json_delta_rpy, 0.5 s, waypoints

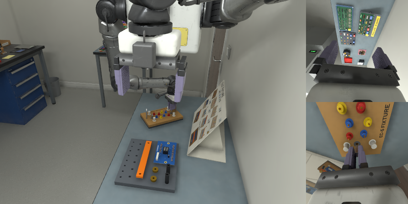R -210 14 75, 0 -1 -100, -74 -67 1, 10. L 609 89 607, 0 0 -100, 0 100 0, 94. Base. Camera 948 179 779, -84 -21 -50, -24 97 0

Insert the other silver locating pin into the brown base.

{"right": {"position": {"x": 0.6, "y": -1.3, "z": -8.7}, "grip": 0.07}, "left": {"position": {"x": -0.1, "y": 0.0, "z": -0.2}}}
